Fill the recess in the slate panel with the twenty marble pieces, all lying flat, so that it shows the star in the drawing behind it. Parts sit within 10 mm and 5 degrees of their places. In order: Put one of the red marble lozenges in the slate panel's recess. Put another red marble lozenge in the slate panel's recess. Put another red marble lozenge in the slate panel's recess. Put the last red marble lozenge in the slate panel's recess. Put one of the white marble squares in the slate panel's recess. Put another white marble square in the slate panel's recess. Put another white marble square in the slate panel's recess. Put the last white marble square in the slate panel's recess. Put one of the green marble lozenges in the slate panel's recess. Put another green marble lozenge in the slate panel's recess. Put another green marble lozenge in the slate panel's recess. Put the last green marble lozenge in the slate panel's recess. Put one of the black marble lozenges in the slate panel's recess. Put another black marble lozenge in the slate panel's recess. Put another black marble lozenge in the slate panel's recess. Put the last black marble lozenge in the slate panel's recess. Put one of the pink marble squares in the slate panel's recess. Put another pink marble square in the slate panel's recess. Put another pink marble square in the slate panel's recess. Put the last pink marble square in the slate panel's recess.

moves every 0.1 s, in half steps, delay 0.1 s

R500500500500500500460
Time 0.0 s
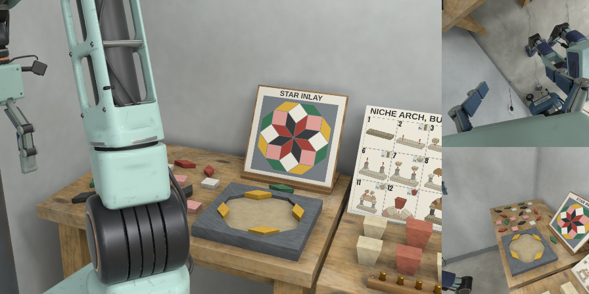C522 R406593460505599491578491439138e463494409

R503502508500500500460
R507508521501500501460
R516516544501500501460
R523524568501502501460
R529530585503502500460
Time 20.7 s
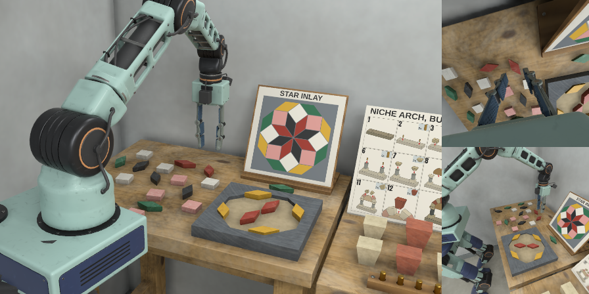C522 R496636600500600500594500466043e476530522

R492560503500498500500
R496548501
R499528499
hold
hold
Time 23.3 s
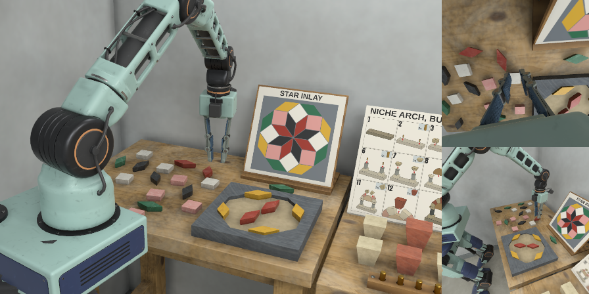C522 R504638581499600501599501487025e482519508

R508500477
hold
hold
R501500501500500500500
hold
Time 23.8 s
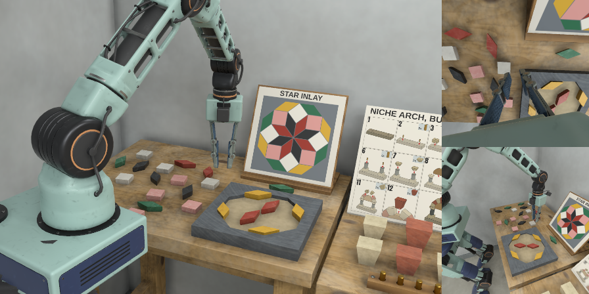C522 R506638575499600500600501492025e483518506

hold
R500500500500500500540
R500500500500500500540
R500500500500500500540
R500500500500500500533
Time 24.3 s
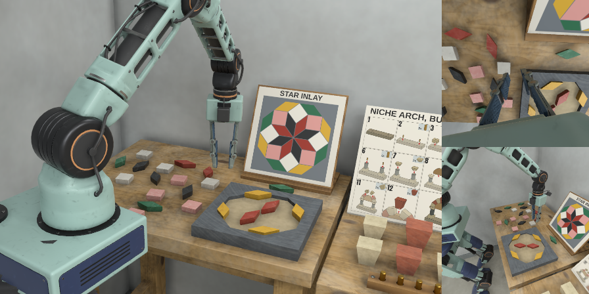C522 R506638575499600500600501493044e483518506

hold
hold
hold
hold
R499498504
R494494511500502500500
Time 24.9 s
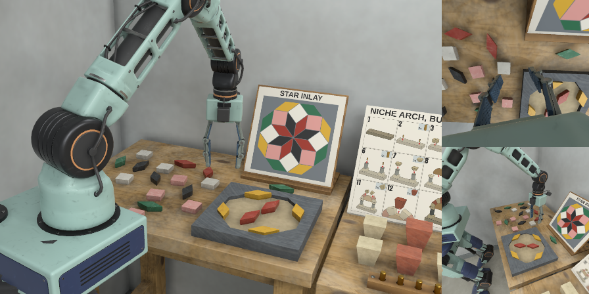C522 R506638576499600500600501493071e483518506

R485496527500508500500
R478498543500514500472
R472502551500520500500
R471506555500526500500
R472516554500528500500
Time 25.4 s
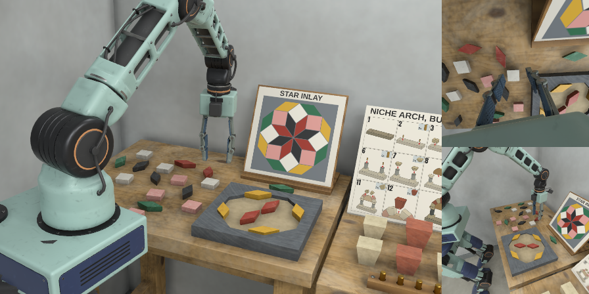C522 R500638587499600500597501477044e479523514

R475528548501528499500
R481532537501528499500
R486530526500526500500
R492522517500520500500
R497514509501512499500
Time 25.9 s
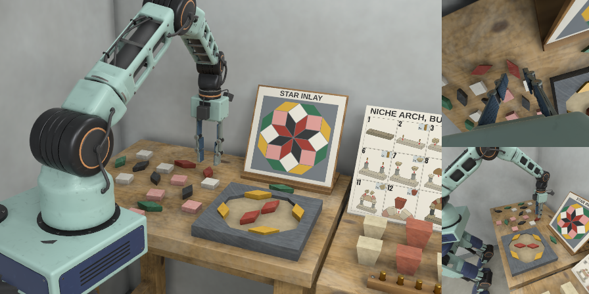C522 R495645596499600499589500454042e476531523

R497506506503506500500
hold
hold
hold
R500512500
